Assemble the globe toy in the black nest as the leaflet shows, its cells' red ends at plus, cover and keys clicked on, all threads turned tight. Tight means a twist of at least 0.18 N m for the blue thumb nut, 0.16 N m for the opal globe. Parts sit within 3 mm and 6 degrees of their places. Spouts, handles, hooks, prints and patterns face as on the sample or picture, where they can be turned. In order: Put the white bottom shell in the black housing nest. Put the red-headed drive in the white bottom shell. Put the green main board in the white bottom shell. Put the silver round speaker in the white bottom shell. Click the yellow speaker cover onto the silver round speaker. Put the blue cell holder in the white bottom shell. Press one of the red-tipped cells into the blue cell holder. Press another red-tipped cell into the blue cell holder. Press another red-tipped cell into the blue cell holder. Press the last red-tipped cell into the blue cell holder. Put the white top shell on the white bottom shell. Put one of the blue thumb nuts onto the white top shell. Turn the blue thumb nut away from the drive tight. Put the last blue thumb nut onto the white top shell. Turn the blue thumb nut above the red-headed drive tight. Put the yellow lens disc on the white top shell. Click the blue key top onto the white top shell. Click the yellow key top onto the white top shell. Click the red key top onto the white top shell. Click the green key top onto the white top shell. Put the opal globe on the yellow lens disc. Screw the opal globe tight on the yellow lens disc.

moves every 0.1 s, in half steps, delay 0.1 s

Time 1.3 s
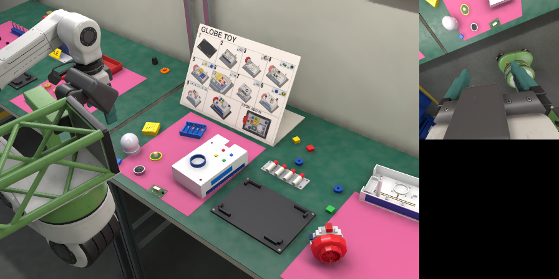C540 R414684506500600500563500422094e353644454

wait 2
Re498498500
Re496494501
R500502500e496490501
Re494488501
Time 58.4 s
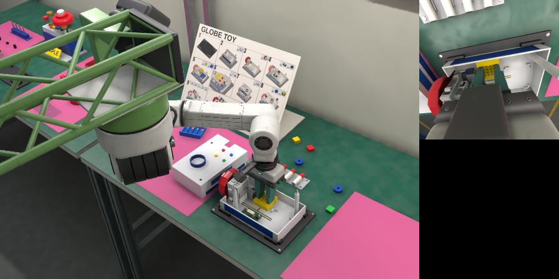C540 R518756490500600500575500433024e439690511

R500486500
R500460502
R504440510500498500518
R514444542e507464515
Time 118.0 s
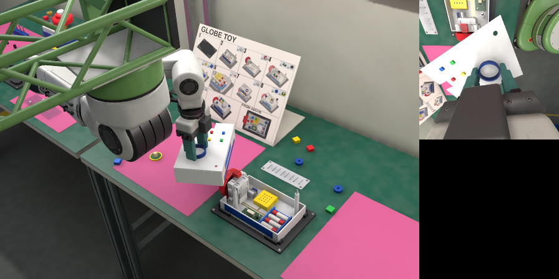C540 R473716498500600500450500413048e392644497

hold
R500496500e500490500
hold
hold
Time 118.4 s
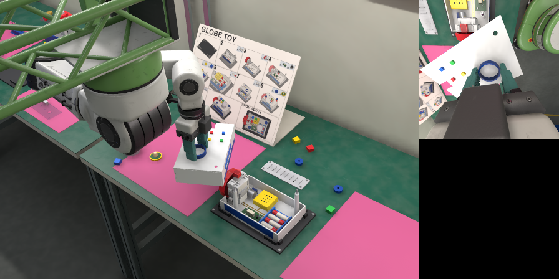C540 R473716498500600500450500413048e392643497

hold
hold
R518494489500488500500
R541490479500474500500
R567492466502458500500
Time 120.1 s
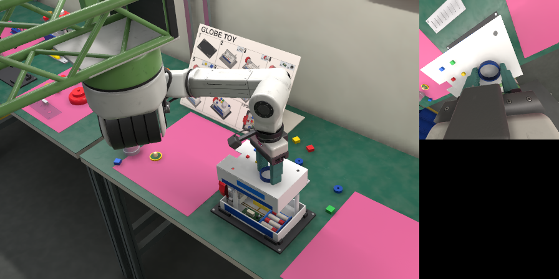C540 R520722474500600500549500413048e446671511

R498558500
R500532500
hold
R500498500
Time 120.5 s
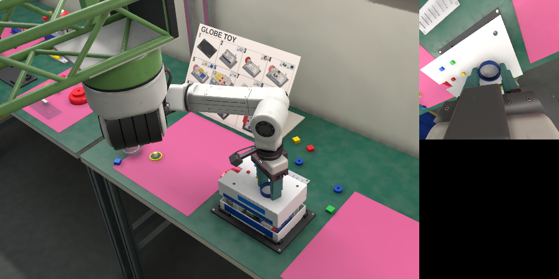C540 R520732474500600500549500413048e444675509

hold
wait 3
R500510500
R500522500500500502500
R500530500
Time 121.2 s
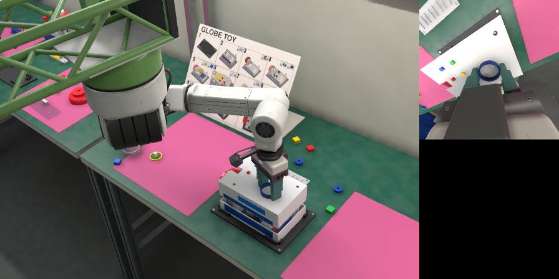C540 R520733474500600500549500413048e444675508

R500526500
R498516500
Re500496502
hold
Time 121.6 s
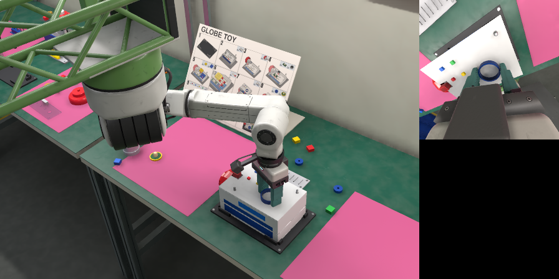C540 R520738474499600500549500413048e444677507

hold
R500500500500500500511
hold
hold
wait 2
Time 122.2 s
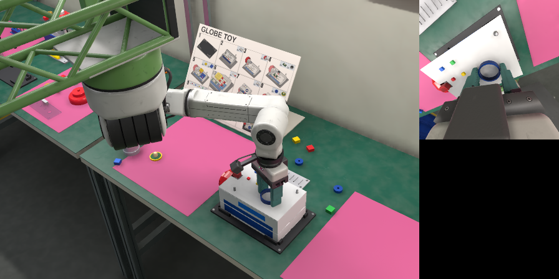C540 R520738474500600500549500413048e444676508

hold
hold
hold
R502482500
R507466503500498500481
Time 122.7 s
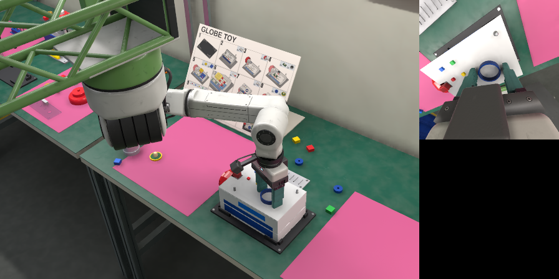C540 R520738474500600500549500413059e444676508

R531456517500494500500
R560456532500488500500
R589466545500484500500
R603480553502482500500e587480509
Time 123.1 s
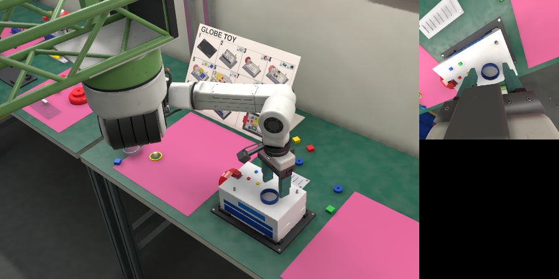C540 R526730478500600500553500415059e450674509

R612496558502480500500e592482502
R614510559502478498500e592488494
R607532554500480498500e587498485
R596548550500482498500e579504478
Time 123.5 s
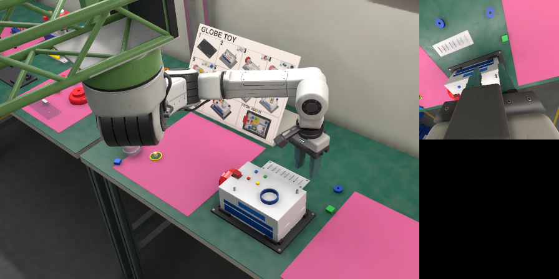C540 R551730491499600500566500425040e474671509

R579558543502486498500
R561564534502490498500
R545576525502492498500
R531586517502494500500
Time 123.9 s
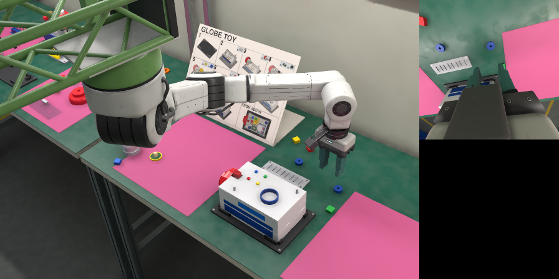C540 R567742499499600499573500431040e486674503

R520580511502496500500
R514562510
R507534507
R502512502
